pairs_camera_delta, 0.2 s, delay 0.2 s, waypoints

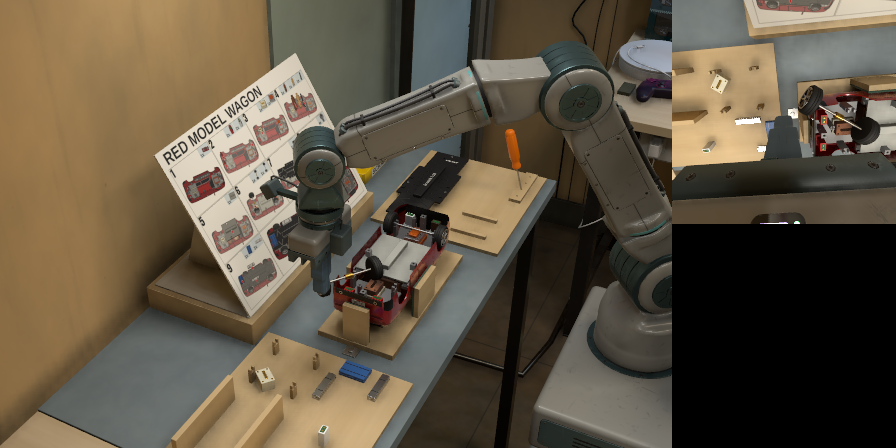R -22 91 1362, 1 82 57, 47 -51 72, 0. Camera 983, -2 -82 -57

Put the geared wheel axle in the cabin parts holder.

position x=+2 y=-8 z=-3 rotation rx=+0.0 ry=-0.5 rz=-0.4 grip=+11
